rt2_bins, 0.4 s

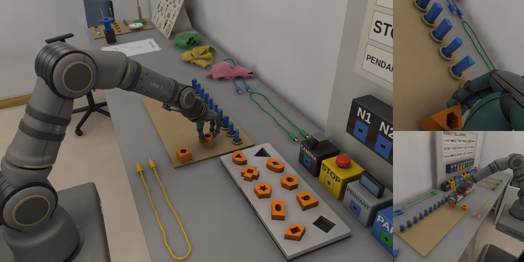R 533 222 43, 0 0 -100, 91 41 0, 28, tips 13 15 105, 21 55 106, 5 56 105. Base. Camera 249 -567 635, 25 79 -56, 94 -34 -7

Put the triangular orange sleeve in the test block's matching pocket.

0 157 99 165 126 128 167 215 128 128 128 128 128 128 128 128 128 128 128 128
